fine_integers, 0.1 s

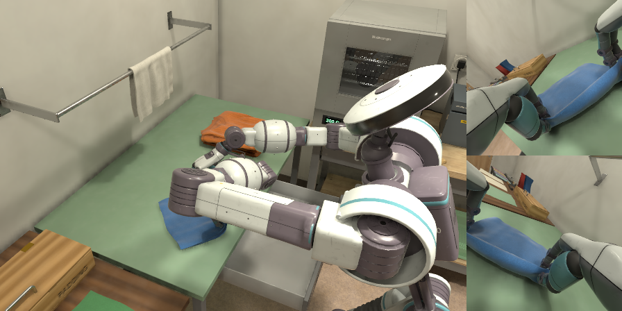R 775 -236 862, 14 15 -98, 66 72 21, 0, tips 24 50 152, 30 70 154, 6 66 152. L 607 -83 859, 14 14 -98, -69 -69 -20, 0, tips 20 -43 153, 29 -62 155, 5 -61 155. Base. Camera 101 908 1938, 34 -75 -57, -90 -43 1
77472,-23575,86177,11060,28431,2939,0,2421,4968,15222,3035,7033,15430,553,6616,15217,60677,-8290,85862,-27299,11274,-1072,0,1997,-4259,15337,2859,-6210,15467,486,-6128,15479,0,0,0

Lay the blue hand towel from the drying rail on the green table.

76456,-24548,84576,11058,28464,2928,0,2473,7377,14203,2926,5238,14711,599,6191,15008,59684,-9393,84266,-27221,11242,-1113,0,2513,-7313,14225,2863,-4123,14603,691,-5196,14993,6,1,5
